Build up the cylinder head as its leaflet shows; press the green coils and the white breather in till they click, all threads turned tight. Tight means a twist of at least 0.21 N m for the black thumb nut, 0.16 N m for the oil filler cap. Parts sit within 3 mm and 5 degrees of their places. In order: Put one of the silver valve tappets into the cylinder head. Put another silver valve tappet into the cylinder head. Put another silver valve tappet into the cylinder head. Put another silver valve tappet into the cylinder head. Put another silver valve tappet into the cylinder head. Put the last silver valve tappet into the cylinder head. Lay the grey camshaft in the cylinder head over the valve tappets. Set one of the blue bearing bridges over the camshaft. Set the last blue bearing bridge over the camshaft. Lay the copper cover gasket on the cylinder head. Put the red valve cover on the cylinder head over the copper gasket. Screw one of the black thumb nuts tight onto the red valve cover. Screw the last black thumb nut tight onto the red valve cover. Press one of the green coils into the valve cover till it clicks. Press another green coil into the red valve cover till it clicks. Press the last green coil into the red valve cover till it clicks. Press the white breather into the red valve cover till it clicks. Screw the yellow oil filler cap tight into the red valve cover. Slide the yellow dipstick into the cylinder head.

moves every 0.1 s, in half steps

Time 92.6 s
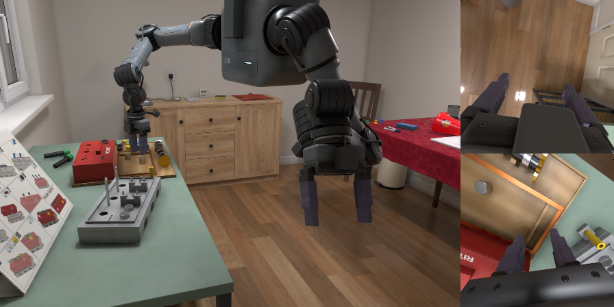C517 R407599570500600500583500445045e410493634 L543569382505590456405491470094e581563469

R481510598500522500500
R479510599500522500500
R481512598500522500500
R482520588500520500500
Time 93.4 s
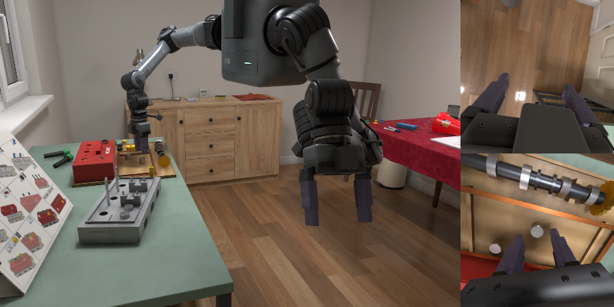C517 R401609603500600500567500426045e428494655 L543569382505590456405491470094e581563469

hold
R500500500
hold
R502504499
R500516500
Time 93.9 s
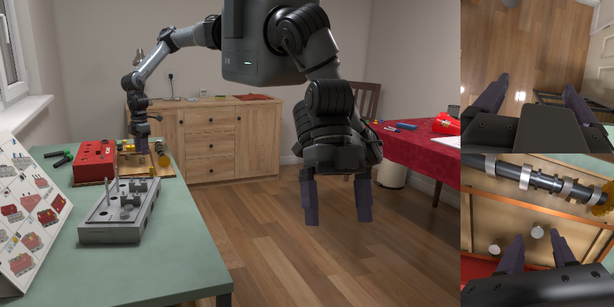C517 R401610603500600500568500426045e428494655 L543569382505590456405491470094e581563469

R500530500
R502534499
R501530498
R500516500
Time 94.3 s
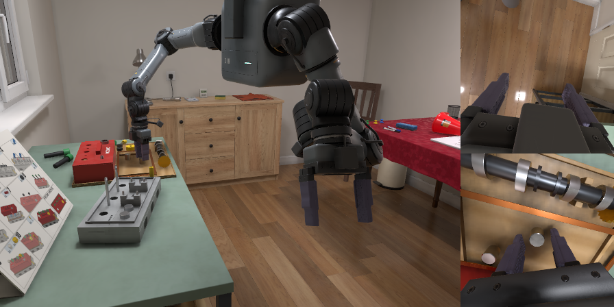C517 R401616603500600500568500426045e425496652 L543569382505590456405491470094e581563469

R500504500
hold
R500500500500500500493
hold
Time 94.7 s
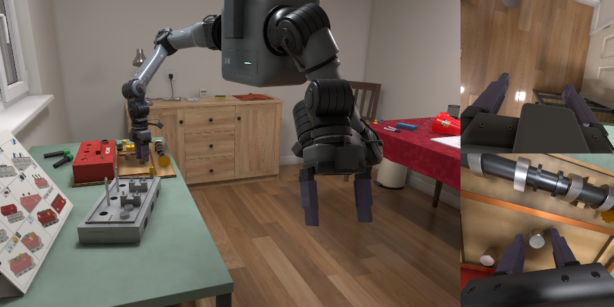C517 R401617603500600500568500426045e425496652 L543569382505590456405491470094e581563469

hold
R500500500500500500493
hold
R500500500500500500493
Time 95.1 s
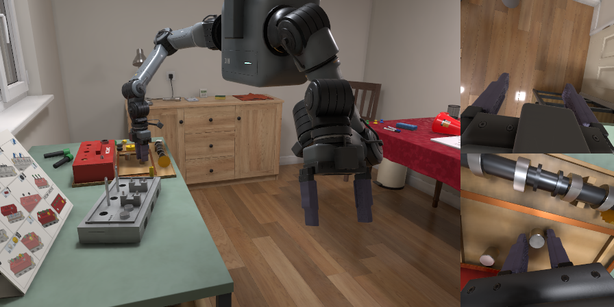C517 R401617603500600500568500426034e425496652 L543569382505590456405491470094e581563469

hold
R500500500500500500493
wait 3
R500500500500500500493
R500500500500500500504
hold
hold
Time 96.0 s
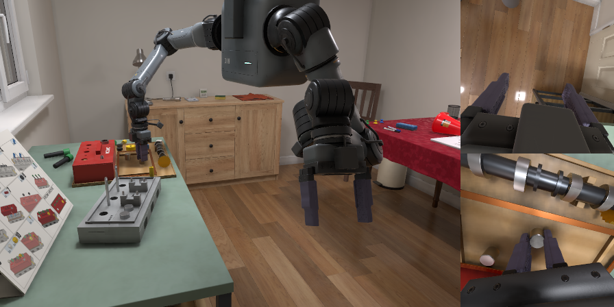C517 R401617603500600500568500426025e425496652 L543569382505590456405491470094e581563469

hold
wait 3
R500478500
R499456498
R501454489500498500500
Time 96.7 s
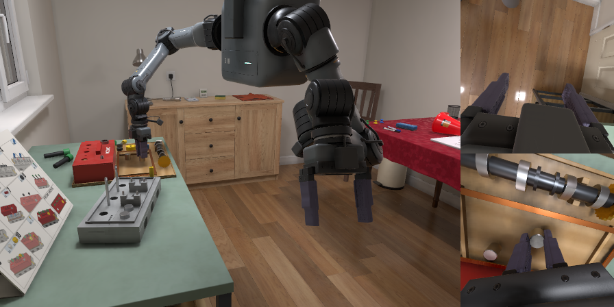C517 R401612603500600500568500426025e427495654 L543569382505590456405491470094e581563469

R504464476502494499500
R511472447502488499500
R516478421500482500500
R520480405500478500500e445500442
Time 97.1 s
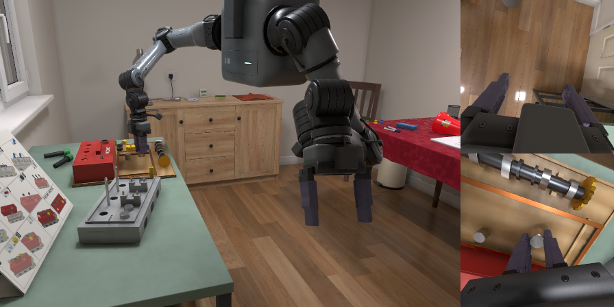C517 R403605592500600501574501433025e422495650 L543569382505590456405491470094e581563469

R521480403500476500500e440494431
R521480401500476500500
R523480401499476498500
R523480401499476498500
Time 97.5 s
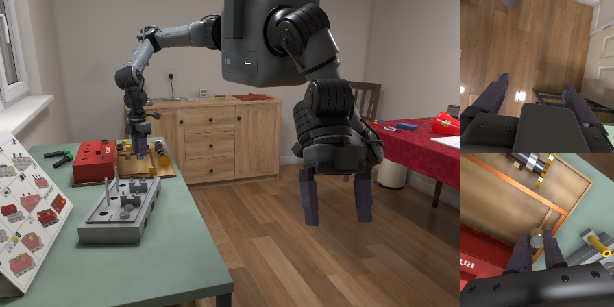C517 R408601570500600501585500447025e410494633 L543569382506589456405491470094e581563468

R521478401500476500500
R521478401500476500500
R521480401500476500500e467494401
R521480401500476500500e474490395
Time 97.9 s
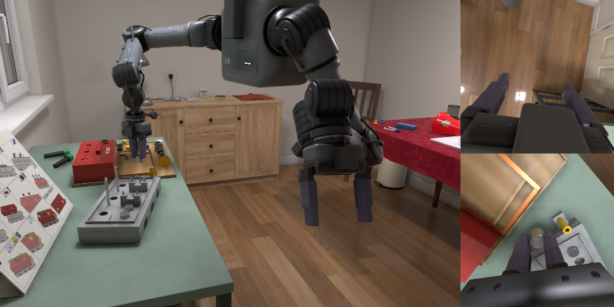C517 R412597550500600501593500462025e401494611 L543569382506589456405491470094e581563469

R520480399498476501500e481488399
R521480401498476501500
R521478401500476500500
R521478401500476500500
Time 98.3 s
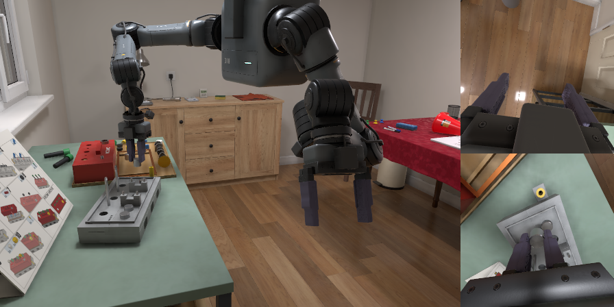C517 R417592525500600501598500482025e398492588 L543569382506589456405491470094e581563469

R521480401500476500500
R520486405500476500500e514492407
R517494417500480500500e518492414
R513508441498486501500 Le498498501
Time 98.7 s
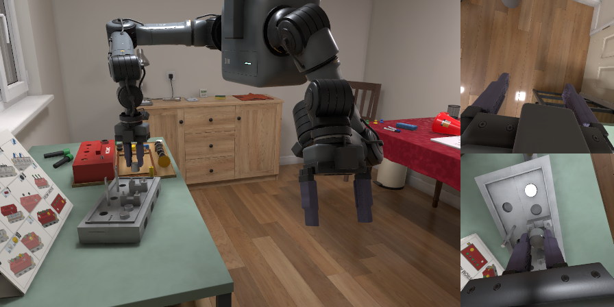C517 R422589504500600501600500500025e401491568 L543569382506589456405491470094e581562469

R507526465498492501500
R503550487500496500500
R501562496
R501560502
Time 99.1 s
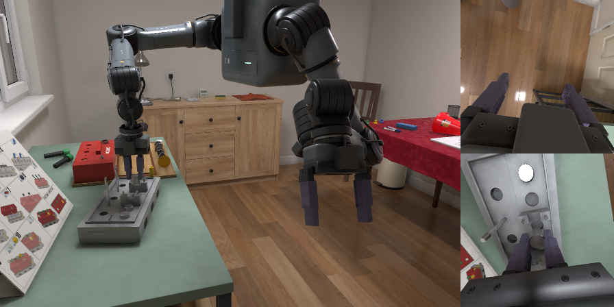C517 R423598500500600501600500504025e403497562 L543569382505589456405491470094e581563469

R501544502e505522495
R498524501e503508495
hold
hold
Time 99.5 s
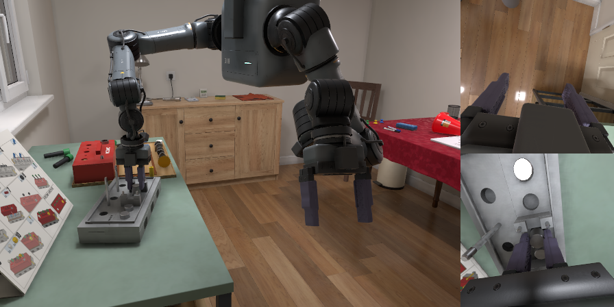C517 R423605500499600500600500504025e404500561 L543569382505590456405491470094e581563469

hold
R501512502
R501524502
R500526500
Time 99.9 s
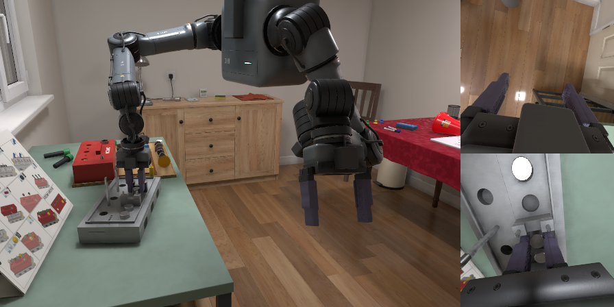C517 R423608500500600500600500504025e404502561 L543569382505589456405491470094e581563469

R500522500
R500512500
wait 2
R500502500500500500511
hold
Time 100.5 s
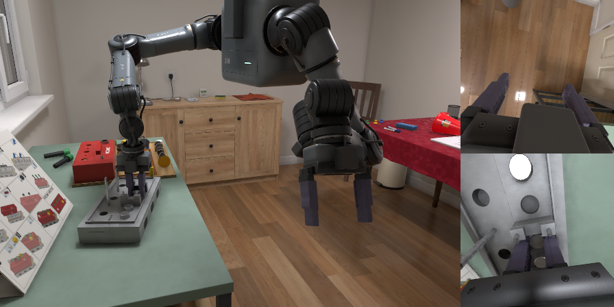C517 R423610500500600500600500504025e405504561 L543569382505590456405491470094e581563469

hold
hold
hold
hold
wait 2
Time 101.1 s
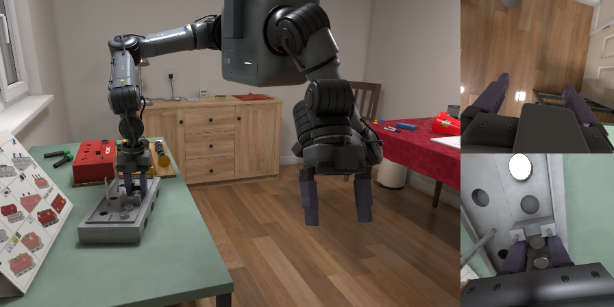C517 R423610500500600500600500504036e405504561 L543569382505590456405491470094e581563469

R500474500
R500450500
R498434501
R499432504e491454511
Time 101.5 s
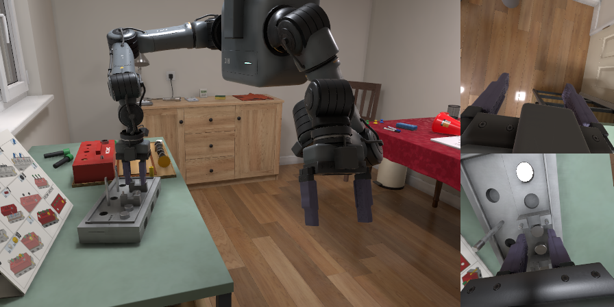C517 R423601500500600500600500504036e403499562 L543569382505590456405491470094e581563469

R494444516500504500500
R488464532500508500500
R479484560501514498500
R471498583501518498500
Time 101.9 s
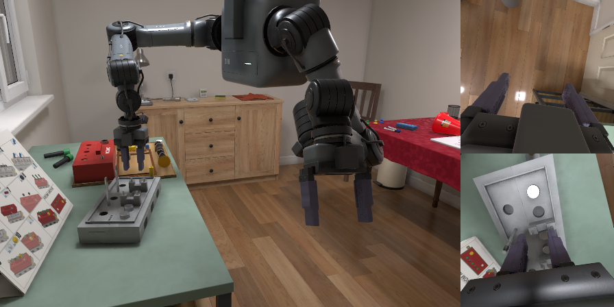C517 R419592510500600500600500496036e400493571 L543569382505589456405491470094e581563468

R466504596500520500500
R467508598500520500503e491496598
R467510598500520500500e498496600
R465510599500520500506e505494600
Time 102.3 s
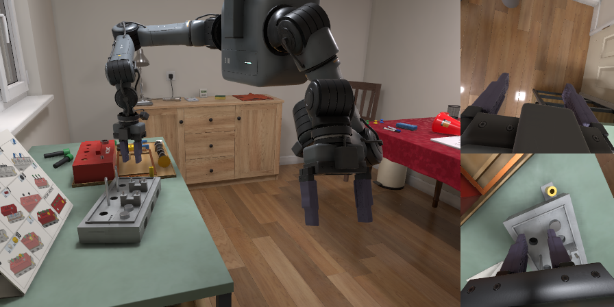C517 R412593529500600500598500482036e398492593 L543569382505590456405491470094e581563469

R465510599500522500500
R464510597500522500500
R465510599502520499500
R465510599502520499504
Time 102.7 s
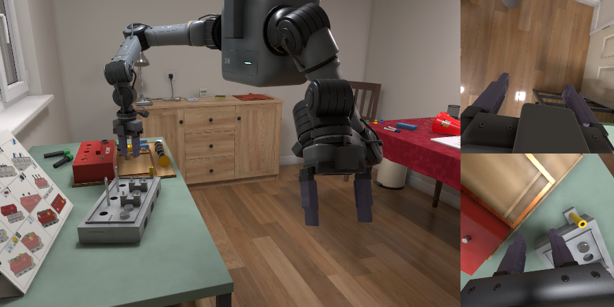C517 R403596554500600500593500464046e402492616 L543569382505590456405491470094e581563469

R465510599500522500500
R467510598500522500500e540494585
R467510598500520500500
R464508597500520500500
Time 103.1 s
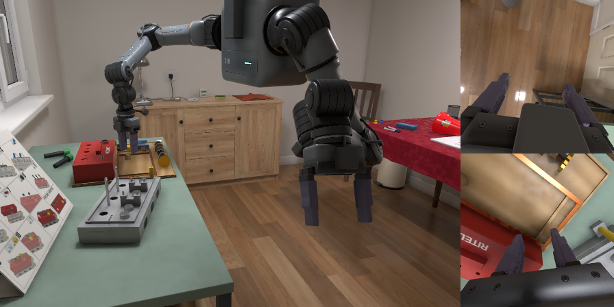C517 R396598576501600500586499450046e411492635 L543569382505590456405491470094e581563469

R465508599501522502500
R465510599501522502500
R464510597500520500500
R464510597500520500500
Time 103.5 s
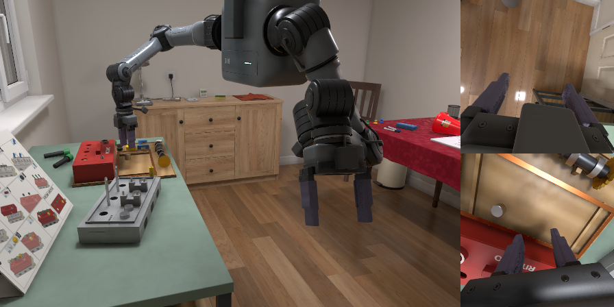C517 R388600598500600500577500436046e422492649 L543569382505590456405491470094e581563469

R464508597500520500500
R467510592502520499500
R477516566502516499500
R486524539501508502500
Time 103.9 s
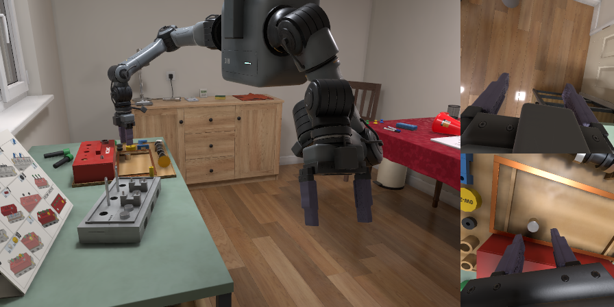C517 R381603615501600500568500427046e428493655 L543569382505590456405491470094e581563469

R492534517501504502500
R499538504e484500488
R499524498
hold
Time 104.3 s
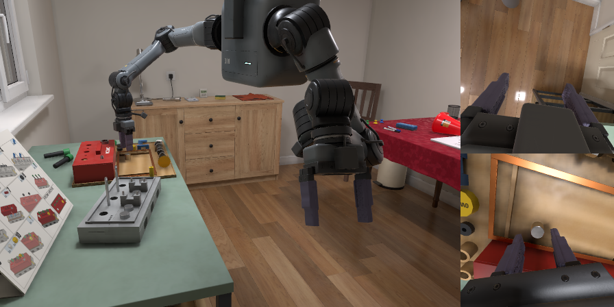C517 R381609617500600500567500426046e426493653 L543569382505589456405491470094e581563469

hold
R502500499
hold
hold
R500516500
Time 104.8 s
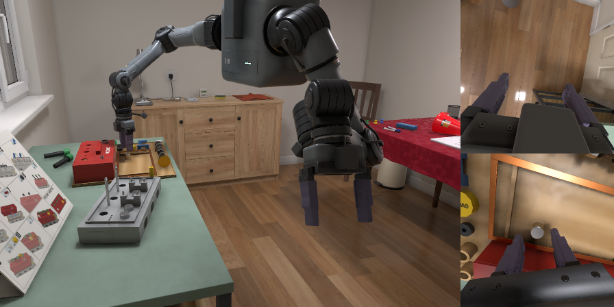C517 R381610617500600500567500426046e426494653 L543569382505590456405491470094e581563469

R500532500500498500500
R499536498
R499530498
R500516500e502512499
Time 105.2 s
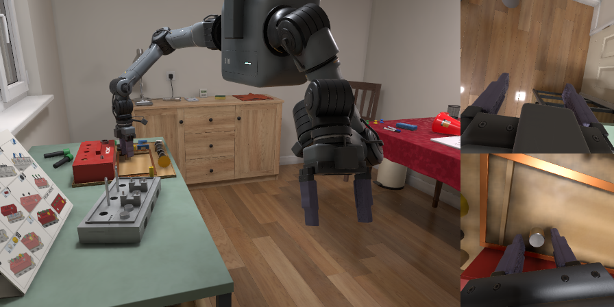C517 R381617616500600500568500426046e423496650 L543569382505590456405491470094e581563469

Re502508501
hold
R498498499498500501493
hold
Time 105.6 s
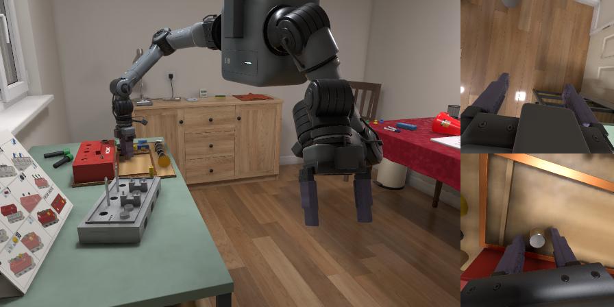C517 R381617617500600500568500426046e423496650 L543569382505590456405491470094e581562469

hold
hold
hold
R500500500500500500493
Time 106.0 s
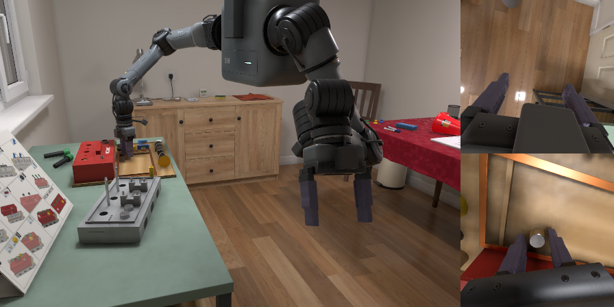C517 R381617616500600500568500426032e424496650 L543569382505590456405491470094e581562469

hold
R500500500500500500493
hold
R500500500500500500493
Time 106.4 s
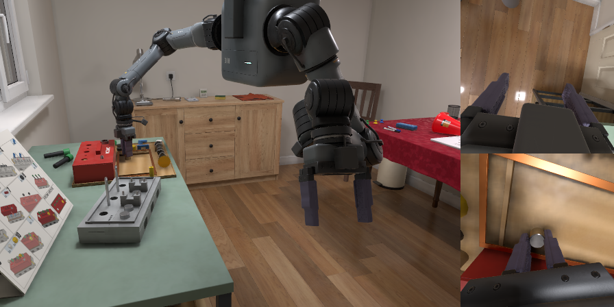C517 R381617616500600500568500426025e424496650 L543569382505590456405491470094e581562469

hold
R500500500500500500493
R500500500500500500504
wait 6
R501480498
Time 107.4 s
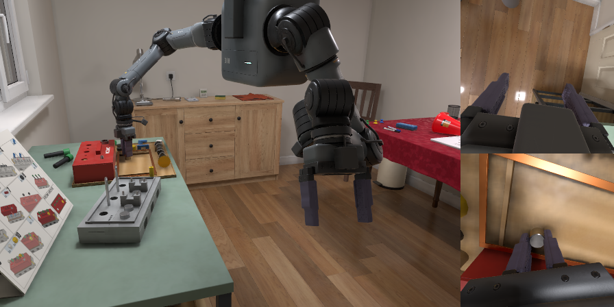C517 R381616616500600500568500426025e424496650 L543569382505590456405491470094e581562469

R504458491
R510454475500494500500
R520462451502488499500
R529474426502482499500
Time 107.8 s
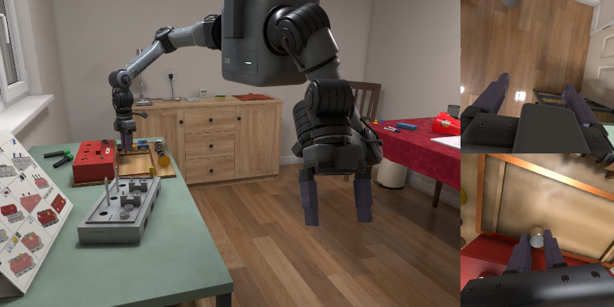C517 R384607608500600500572500431025e425494653 L543569382505590456405491470094e581563469

R537484407500476500500
R539488400499474498500
R540488402499476498500e459498455
R540488402500476500500
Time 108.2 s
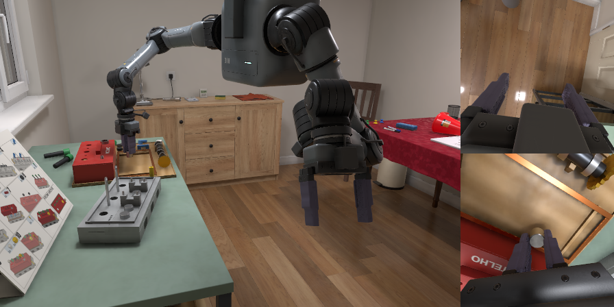C517 R393604586500600500584500446025e418495645 L543569382506589456405491470094e581562469

R539488400500476500500
R541490400499476498500
R541490400499476498500
R540490402500476500500e457502418
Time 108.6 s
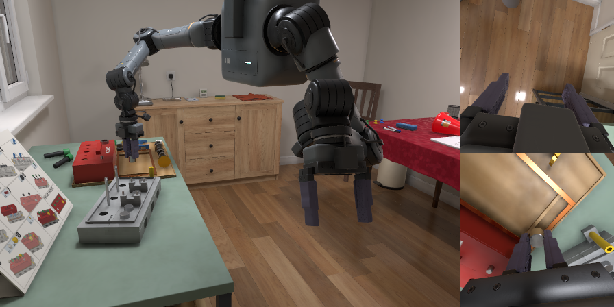C517 R401602567500600500592500460025e408496630 L543569382506589456405491470094e581562469

R540488402498476501500e461498411
R539488400498476501500
R539488400500476500500
R539488400500474500500
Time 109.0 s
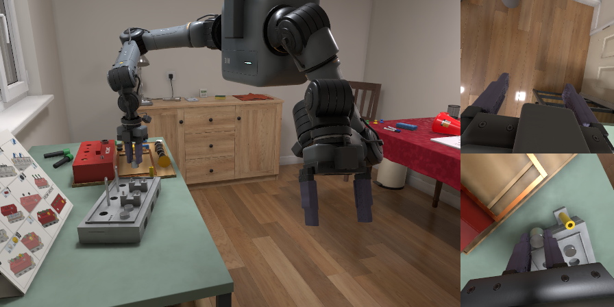C517 R411599542500600500598500481025e400497609 L543569382506589456405491470094e581562469

R539488400500476500500e484498395
R540490402500476500500
R538494405500476500500
R534506418500480500500
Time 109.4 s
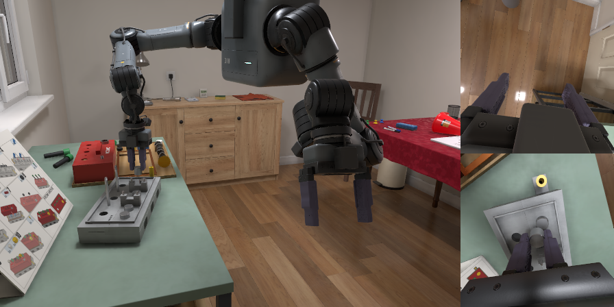C517 R420598520500600500600500499025e398497586 L543569382506589456405491470094e581562469

R525518439500486500500
R514530467499492498500
R505534486
R501522498498500501500
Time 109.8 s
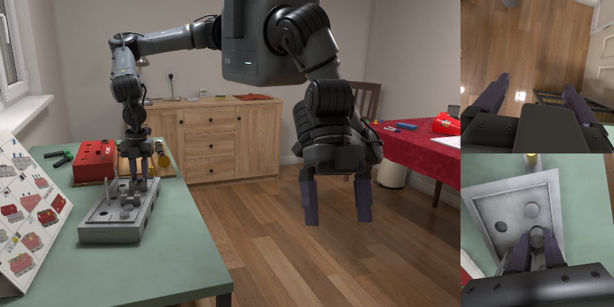C517 R422604514501600500600499504025e400502576 L543569382506590456405491470094e581562469

hold
hold
R498500501
R498502501
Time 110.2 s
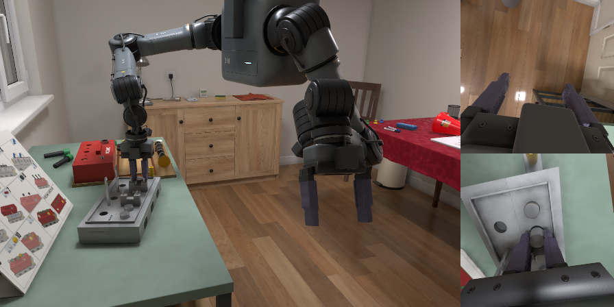C517 R422604514500600500600500504025e400503576 L543569382505590456405491470094e581563469

R500512500
R500522500
R500526500e504510491
R498522501
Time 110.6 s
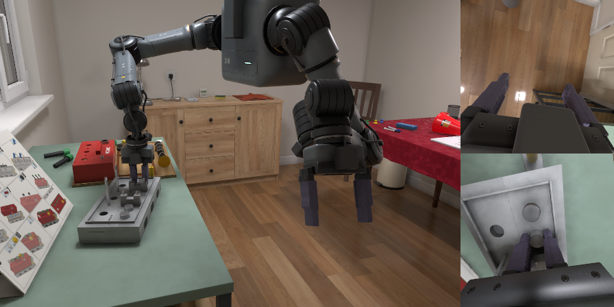C517 R422609514500600500600500504025e401505575 L543569382505590456405491470094e581563469

R498512501
hold
hold
R500502500502500501511
hold
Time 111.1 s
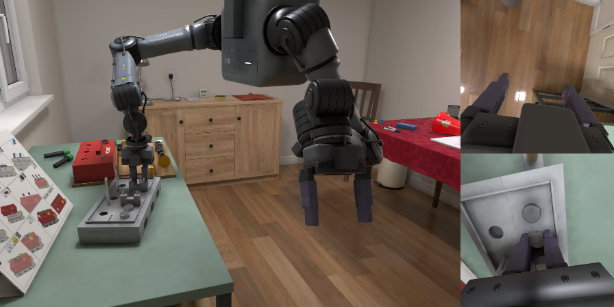C517 R422610514500600500600500504025e401505574 L543569382505590456405491470094e581563469

R500502500500500500500
hold
hold
hold
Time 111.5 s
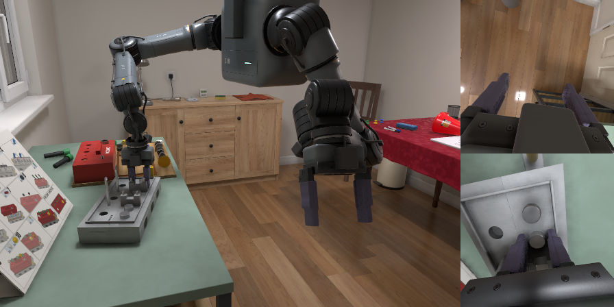C517 R422610514500600500600500504036e401505574 L543569382505590456405491470094e581563469

hold
hold
R499476502
R500452506
R498444523500498500500
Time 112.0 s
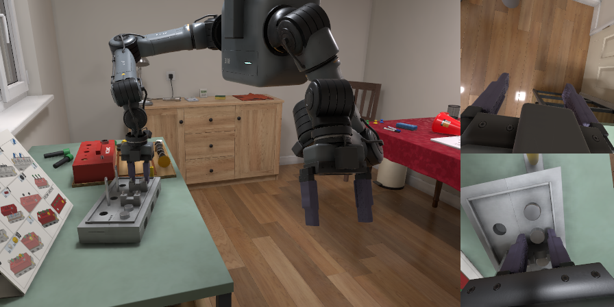C517 R422605514500600500600500504036e400502576 L543569382505590456405491470094e581563469

R498452546500496500500
R497464573500494500500
R494476593500494500500e495476588
R495488603502494499500e500480599
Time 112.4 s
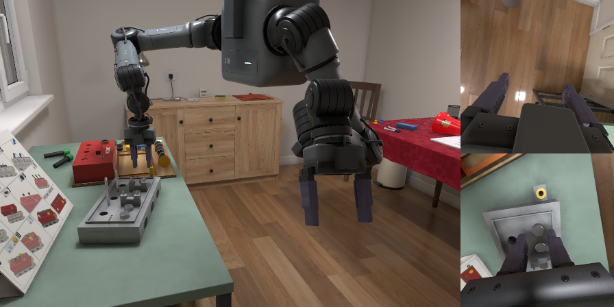C517 R421596529499600500600501508036e398496592 L543569382505590456405491470094e581563469

R495496605502494499503e508488606
R495500605499492498500e519492609
R496502607500492500500e527490613
R494502607500494500500
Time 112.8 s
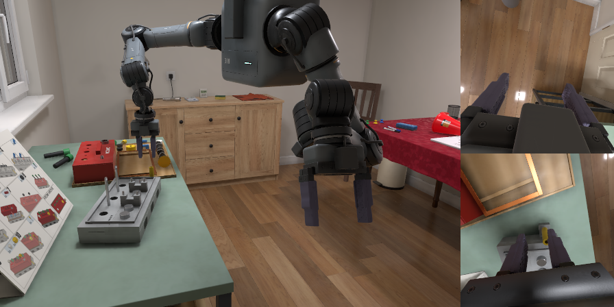C517 R420596553500600500599500514036e402494616 L543569382505590456405491470094e581563469

R493502605500494500504
R495502605502494499500
R495500605502492499500
R495500605500492500500
